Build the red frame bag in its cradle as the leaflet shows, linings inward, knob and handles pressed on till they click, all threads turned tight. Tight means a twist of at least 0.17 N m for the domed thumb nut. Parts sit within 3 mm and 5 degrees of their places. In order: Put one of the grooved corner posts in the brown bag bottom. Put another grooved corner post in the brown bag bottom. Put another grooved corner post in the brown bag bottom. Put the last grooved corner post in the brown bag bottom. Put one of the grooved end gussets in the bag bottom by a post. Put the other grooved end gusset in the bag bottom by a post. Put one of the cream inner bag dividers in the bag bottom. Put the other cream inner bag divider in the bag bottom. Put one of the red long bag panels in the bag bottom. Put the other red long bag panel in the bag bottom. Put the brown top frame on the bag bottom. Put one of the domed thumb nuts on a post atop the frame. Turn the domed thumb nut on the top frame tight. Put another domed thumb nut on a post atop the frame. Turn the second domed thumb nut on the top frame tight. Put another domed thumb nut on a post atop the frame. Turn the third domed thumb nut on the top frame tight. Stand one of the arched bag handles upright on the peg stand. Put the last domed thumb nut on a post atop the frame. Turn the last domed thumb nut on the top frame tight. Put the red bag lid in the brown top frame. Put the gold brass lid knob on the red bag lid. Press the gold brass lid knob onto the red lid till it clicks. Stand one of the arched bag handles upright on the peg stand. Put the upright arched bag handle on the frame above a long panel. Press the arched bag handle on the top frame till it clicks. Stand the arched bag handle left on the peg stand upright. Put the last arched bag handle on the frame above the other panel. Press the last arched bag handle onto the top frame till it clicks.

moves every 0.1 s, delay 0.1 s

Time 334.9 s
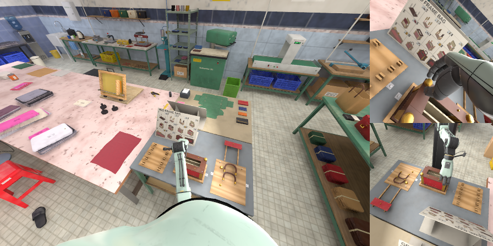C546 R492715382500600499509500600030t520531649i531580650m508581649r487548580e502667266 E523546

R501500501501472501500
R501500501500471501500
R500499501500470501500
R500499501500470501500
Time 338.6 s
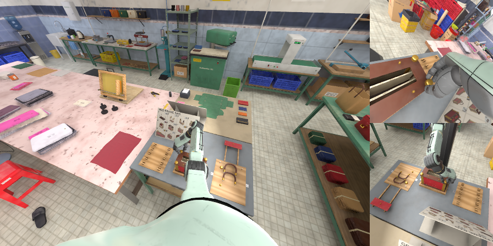C546 R492715382500600499400500491018t519538648i531573650m508575649r487548579e512649304 E523546

R500500500501538500500t502512497r500500496
R500500500501540500500t502513496i498491497m500494498r500500497
R500500500501538500500r500500497
R499500499501536500500r500501497
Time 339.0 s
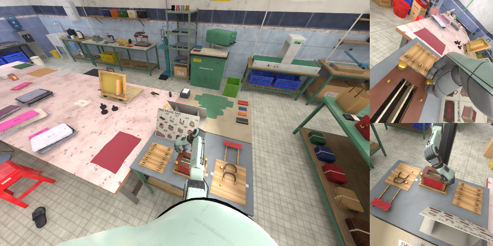C546 R492715382500600499412501548015t519539648i531573650m508574649r487548574e509660286 E523546

R499500500500535500500r500501497
R500500500500533500500
R500500500501530500500t503513497m500496499r500501497
R500500500501529500500
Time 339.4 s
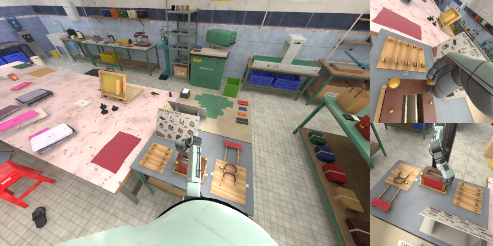C546 R492715382500600499447501585015t519539648i531573650m508574649r487549571e505666273 E523546

R500500500500529500500
R500500500500529499500r500501498
R500500500500529499500
R500500500501529500500
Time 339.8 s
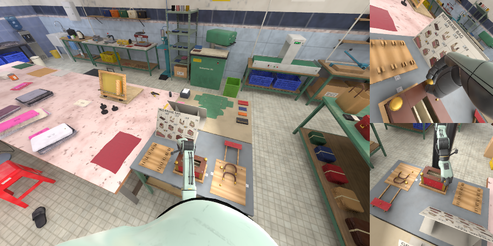C546 R492715382500600499489501599016t519538649i531573650m508574649r487551568e502667267 E523546

R500500500501529500500
R500500500500529500500
R500500500500529500500
R500500500500529499500
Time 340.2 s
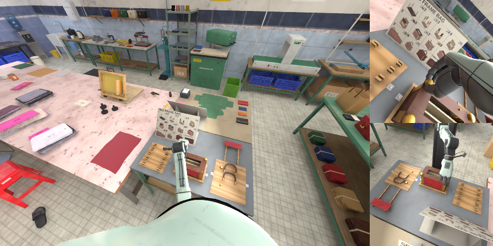C546 R492715382499600500534500594016t519538649i531573650m508574649r487551567e499667268 E523546

R500500500499531499500
R500499500499533500500
R500500500500535500500
R500500500500537500500
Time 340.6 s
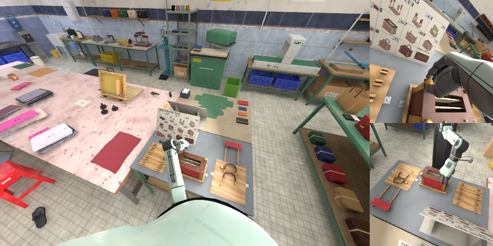C546 R492715382499600500574500567016t519538649i531573650m508573649r487551567e494664277 E523546

R500499501499538500500
R500500501499539499500
R501500501499539499500
R501499500499538500500
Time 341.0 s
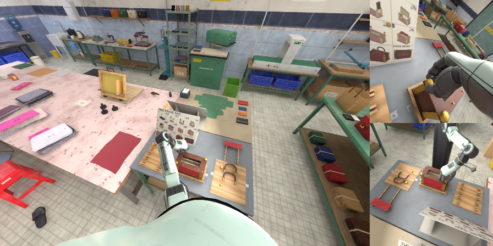C546 R492715382500600501599500514016t519538649i531572650m508573649r487551567e487655293 E523546

R501499500499537500500
R501500500499533500500
R501499500500529501500
R501499500500527501500
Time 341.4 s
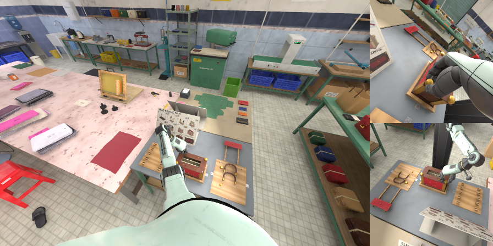C546 R492715382501600500593500462016t519538649i531572650m508573649r487551567e485642309 E523546

R501500500499526501500
R501499500499518501500
hold
hold
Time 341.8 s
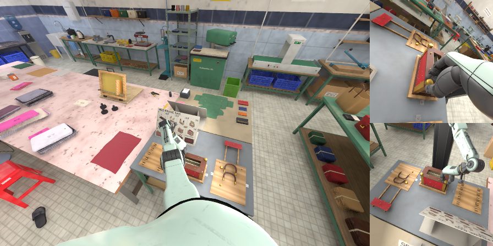C546 R492715382500600500576500435016t519538649i531572650m508573649r487551567e485633319 E523546

R500499499500499500500t502512496i499493498r500501500
R500499499500498500500t501505498i500497499m500499499
R501499499500495500500t499500500i499500500m500501500r500499500
R501499500500492500500t500499500i500501500r500499500
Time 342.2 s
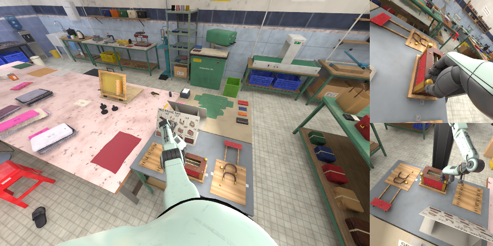C546 R492715382500600500578500437017t519537648i531573650m508574649r487552567e485634317 E523546

R500499500500483500500m500501500
R499500499500474500500t500500499i500501500m500501500
R499500499501470500500t500498500i500503500m500503500
R500501499501468500500t500495500i500507500m500506500r500499502
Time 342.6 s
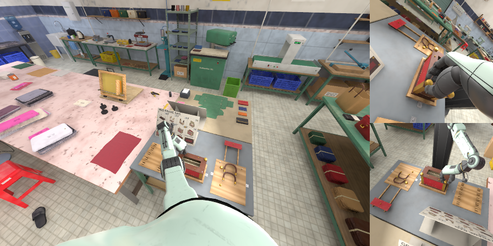C546 R492715382500600500593500463020t519536648i531574650m508575649r487551567e485645306 E523546

R500501499500465500500t500495500r500499506
R500501500500462500500t500497500r500497508
R500501500501460500500r500498508
R500500499501459500500r500499506
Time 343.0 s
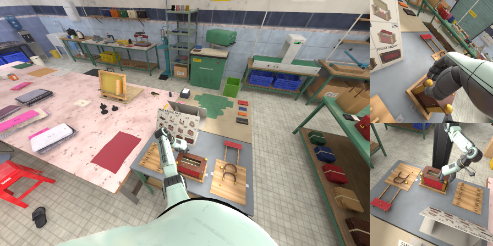C546 R492715382500600499599501517031t519531648i531581650m508581649r487548574e489658289 E523546

R501500499501460500500t501501500r500501504
R501500499501462500500
R500501500501464500500
R500501500501466501500r500500501
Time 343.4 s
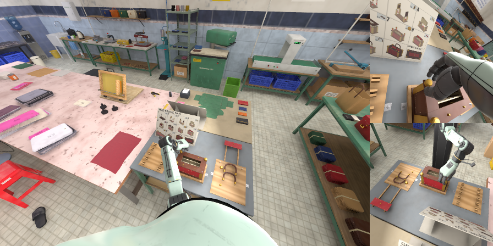C546 R492715382500600499572500569030t519532648i531581650m508581649r487549579e495665274 E523546

R500500500501468501500
R500500500501469501500
R500500500501471501500
R500500500501471501500
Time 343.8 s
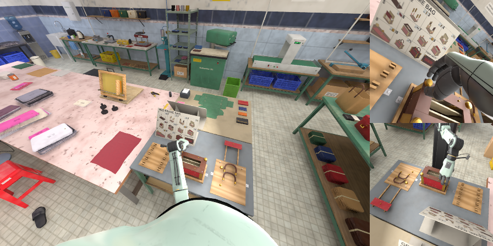C546 R492715382500600499531501595030t520532648i531581650m508581649r487548580e500667267 E523546

R501500500500471501500
R501500500500472501500
R500500501501472501500
R500500501500471501500
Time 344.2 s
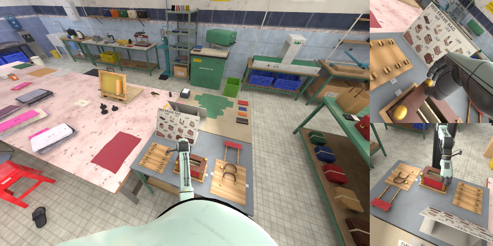C546 R492715382500600500488500599030t520532648i531581650m508581649r487548580e503667268 E523546

R500500500500471501500
R500500500500470501500
R501500501500470501500
R501499501500468501500
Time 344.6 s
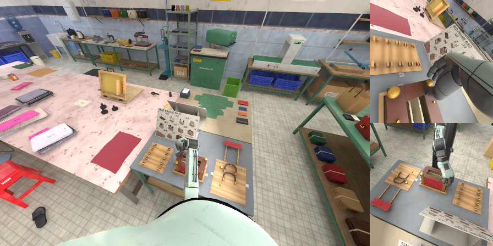C546 R492715382500600500445500584030t520532648i531581650m508581649r487548580e506665275 E523546

R500500500499466500500
R500500501499465500500
R500500501499463501500
R500499501499461500500
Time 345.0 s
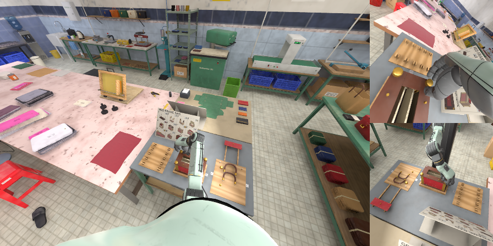C546 R492715382501600501411500545030t520532648i531581650m508581649r487549580e510658290 E523546

R501499501499460500500
R500499500499463500500
R500499500499467500500
R499499500499469500500
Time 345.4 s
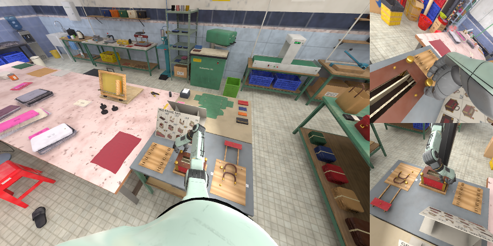C546 R492715382500600501401500488030t520532648i531581650m508581649r487549580e511646308 E523546

R499499500499474500500
R500499500499486500500
R500499500499496499500
R500499499
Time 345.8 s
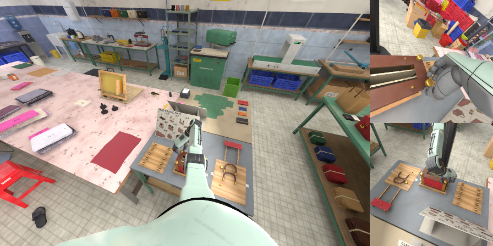C546 R492715382500600500409500459030t520532648i531581650m508581649r487549580e511638316 E523546

hold
hold
Rt500502500i500497499m500499500
R500501500500501500500t500504500i500494499m500495500
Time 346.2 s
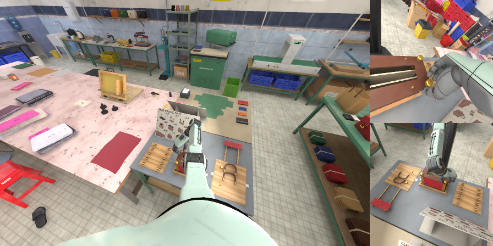C546 R492715382500600500409500459030t520532648i531581650m508581649r487549580e510638317 E523546

R500501500500502500500i500495500m500496500
R500500500500503500500t500504500m500496500
R500500500500504500500t500503500i500497500m500496500
R500500500500507500500t500503500i500496500
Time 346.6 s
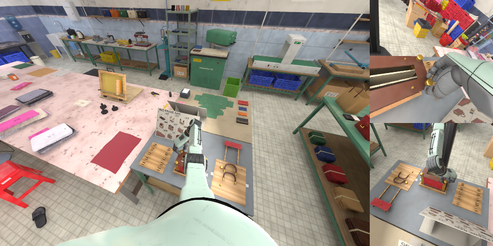C546 R492715382501600500407500462021t520536649i531576650m508576649r487549580e510639315 E523546

R500500500500517500500t500499500i499500500m500501500
R500500499500527500500t500505498i499499499m500499499r500500499
R501500499501531501500t501510497i499496498m500497498r500500496
R501500499501534500500t501514496i499494498m500495498
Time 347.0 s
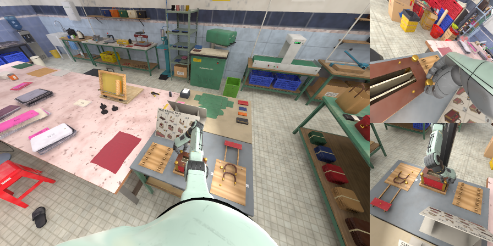C546 R492715382501600499400501492019t519537648i530575650m508575649r487549579e512649304 E523546

R500500499500538500500t502511497r500500496
R499500500500539500500i499494498m500495498r500500497
R499500500501538500500r500500497
R500500500501536500500r500500497
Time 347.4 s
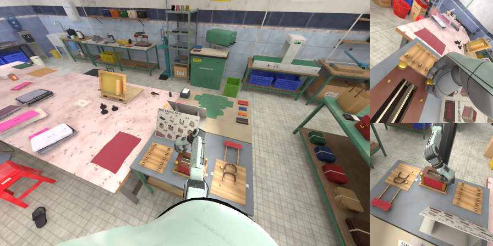C546 R492715382500600499412501547016t519539648i531574649m508574649r487549574e509660286 E523546

R500500500501535500500i499494499r500501497
R500500500501533500500
R500500500501531500500r500501497
R499500500501529499500
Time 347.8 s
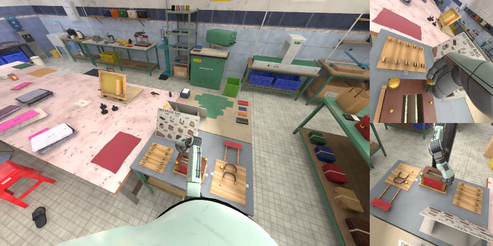C546 R492715382499600499447500585016t519539648i531574650m508574649r487550571e506666273 E523546

R500500500500529499500t502511497r500501497
R500500500500529500500
R500500500500529500500
R500500500500528499500i499493498m500495499r500501499
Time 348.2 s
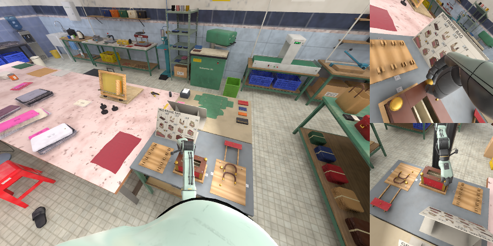C546 R492715382499600499490500599016t519539648i531574650m508574649r487551568e502667267 E523546

R500500500500528499500
R500500500500529500500
R500500500500530500500
R500500500500530499500
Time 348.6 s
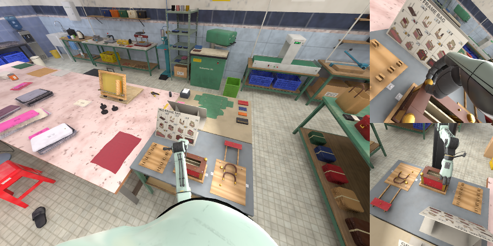C546 R492715382499600500533501594016t519539648i531573650m508573649r487551567e499667268 E523546

R500500500500531499500
R500500501500533500500
R500500501500534500500
R500500500499536500500
